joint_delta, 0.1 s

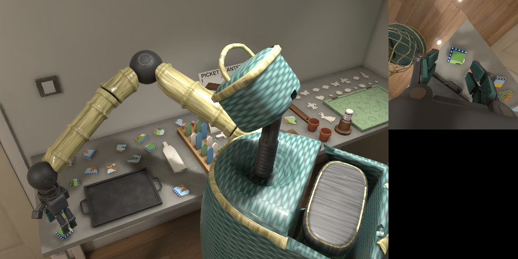R joints 112 4 62 95 112 64 -1, 668 199 81, 0 0 -100, 99 -15 0, 71. Torso joints 638. Base. Camera -81 582 1057, 38 -68 -63, -87 -48 -1

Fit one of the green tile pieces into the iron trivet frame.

R497498498498498498499500 B500500500
